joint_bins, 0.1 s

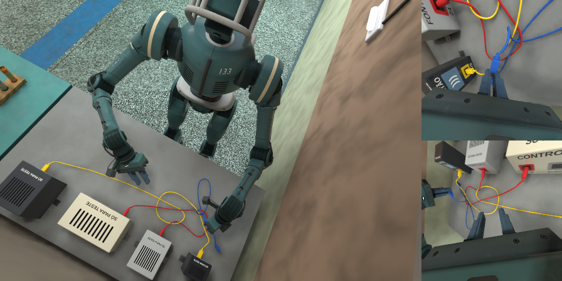R joints 43 34 -43 102 64 -69 -148, 524 -81 158, 34 57 -75, 32 -82 -48, 31. L joints 39 22 -21 84 30 -93 74, 588 241 101, 34 -7 -94, -77 54 -32, 7. Torso joints 492. Base. Camera 672 79 1091, -41 3 -91, -33 93 18

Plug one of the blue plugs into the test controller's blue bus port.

128 121 129 121 139 128 123 71 116 124 129 142 131 138 130 1 129 128 128 128
